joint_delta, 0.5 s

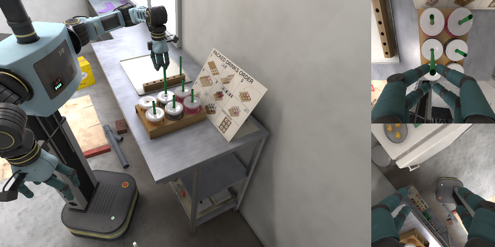R joints 129 102 -102 126 -80 115 21, 308 -413 1188, 0 1 -100, -100 -9 0, 84, tips 18 -50 132, 19 50 131, -19 50 131, -19 -50 131. L joints 91 58 -74 111 -84 105 -1, 438 233 1171, 0 0 -100, 58 -82 0, 6, tips 19 10 131, 19 -12 131, -19 -12 130, -19 6 129. Torso joints 810. Base. Camera 673 -648 1698, -9 71 -70, 99 14 1

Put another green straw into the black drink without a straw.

Ri500500500m500500500r500500500 L432521465529437424496494t500497499i500505498m500499500r500500500 B500500500
